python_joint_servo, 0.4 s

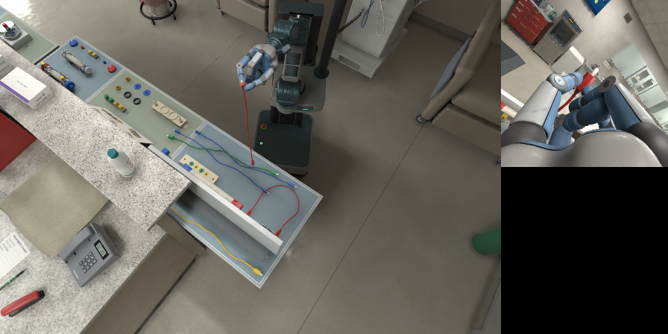R joints 5 -3 -33 90 28 32 71, 556 -162 1507, 90 -43 -2, -42 -90 6, 4, tips 0 -17 163, -17 0 125, 0 6 153, 23 0 95. Torso joints 579. Base. Camera 1176 -28 2247, -40 -9 -91, -15 99 -3
arm.servo_j([0.079, -0.049, -0.585, 1.563, 0.489, 0.559, 1.245])
arm.gripper.move(0.004)
arm.move_thumb(0.000, -0.017, 0.163)
arm.move_index(-0.017, 0.000, 0.125)
arm.move_middle(0.000, 0.006, 0.153)
arm.move_ring(0.023, 0.000, 0.095)
torso.move(0.579)
base.move(0.000, 0.000, 0.000)

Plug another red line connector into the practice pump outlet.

arm.servo_j([0.452, -0.264, -0.510, 1.635, 0.273, 0.363, 1.437])
arm.gripper.move(0.000)
arm.move_thumb(0.000, 0.009, 0.149)
arm.move_index(-0.020, 0.000, 0.121)
arm.move_middle(0.000, -0.015, 0.138)
arm.move_ring(0.023, 0.000, 0.099)
